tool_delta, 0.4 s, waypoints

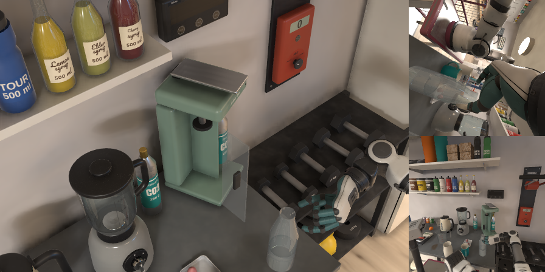R 224 961 709, -93 38 3, -4 0 -100, 37, tips 15 11 124, 15 83 125, 6 43 75, -10 40 66. Camera 2054, -2 69 72, 100 2 0

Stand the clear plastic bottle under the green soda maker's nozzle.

R490500532500500500500t500500500i500500500m500501500r500500500
